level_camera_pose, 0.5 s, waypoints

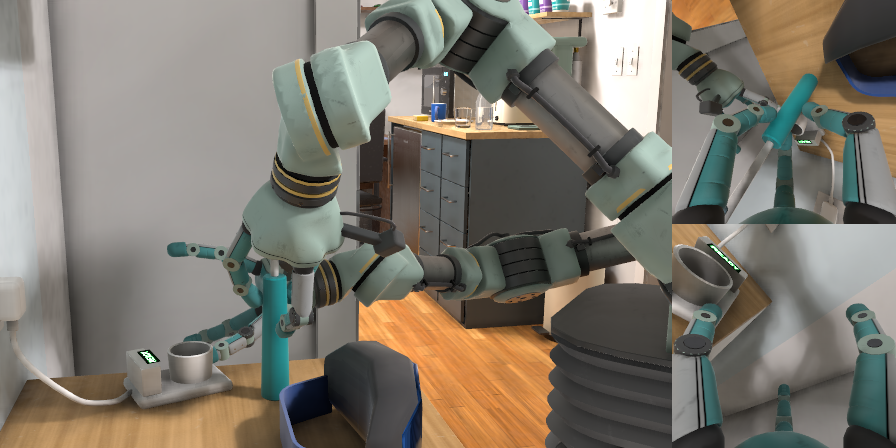R -173 286 867, -93 15 -34, -37 -29 88, 142, tips 0 -81 147, 71 41 147, -71 41 147. L -61 224 729, -21 85 49, 33 53 -78, 31, tips 0 32 147, 17 -8 146, -17 -8 146. Camera 330, 0 20 98, 100 0 0
R457571467407515466463471588142t500500500i500500500m500500500 L485556432479585549533553422031t500500500i500500500m500500500

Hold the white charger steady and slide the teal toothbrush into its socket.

R457572467407515466463469588142t500496498 L485555432479585549533553422014t500499500i486504495m514506495
